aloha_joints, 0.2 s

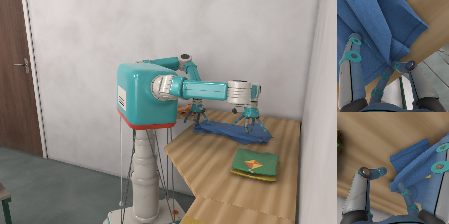R joints 72 74 -70 105 91 -83 15, 456 -345 77, -1 -1 -100, 86 52 -1, 34, tips 0 -24 123, 96 0 109, 0 24 123, -92 0 112. L joints 102 21 -98 106 -88 63 -33, 331 -9 26, 0 -1 -100, -73 -68 0, 0, tips 0 6 121, 79 0 120, 0 -5 120, -78 0 121. Torso joints 369. Base. Camera -419 -1432 564, 35 89 -28, 93 -37 0
[1.781, 0.368, -1.717, 1.859, -1.529, 1.100, -0.579, 0.00, 0.000, 0.006, 0.121, 0.079, 0.000, 0.120, 0.000, -0.005, 0.120, -0.078, 0.000, 0.121, 1.250, 1.294, -1.227, 1.840, 1.583, -1.442, 0.270, 0.27, 0.000, -0.024, 0.123, 0.096, 0.000, 0.109, 0.000, 0.024, 0.123, -0.092, 0.000, 0.112, 0.369, 0.000, 0.000, 0.000]

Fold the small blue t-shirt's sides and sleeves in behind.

[1.782, 0.368, -1.717, 1.859, -1.529, 1.100, -0.579, 0.17, 0.000, 0.020, 0.123, 0.092, 0.000, 0.112, 0.000, -0.019, 0.123, -0.090, 0.000, 0.113, 1.243, 1.289, -1.229, 1.852, 1.576, -1.437, 0.360, 0.27, 0.000, -0.024, 0.123, 0.097, 0.000, 0.108, 0.000, 0.023, 0.123, -0.096, 0.000, 0.108, 0.369, 0.000, 0.000, 0.000]
